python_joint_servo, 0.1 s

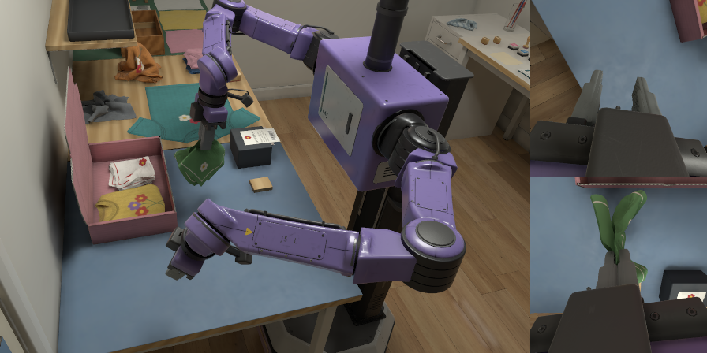R joints 106 36 84 114 -52 -105 101, 448 -78 223, 15 -1 -99, 16 -99 3, 5. L joints 100 64 79 97 -51 -72 15, 571 254 187, 24 -42 -87, -57 -79 22, 39. Torso joints 730. Base. Camera 631 825 896, -28 -71 -64, -95 31 7
right.servo_j([1.857, 0.636, 1.465, 1.990, -0.906, -1.832, 1.757])
right.gripper.move(0.005)
left.servo_j([1.739, 1.119, 1.372, 1.685, -0.885, -1.262, 0.255])
left.gripper.move(0.039)
torso.move(0.730)
base.move(0.000, 0.000, 0.000)

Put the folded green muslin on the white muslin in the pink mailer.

right.servo_j([1.835, 0.665, 1.490, 1.969, -0.912, -1.858, 1.556])
right.gripper.move(0.004)
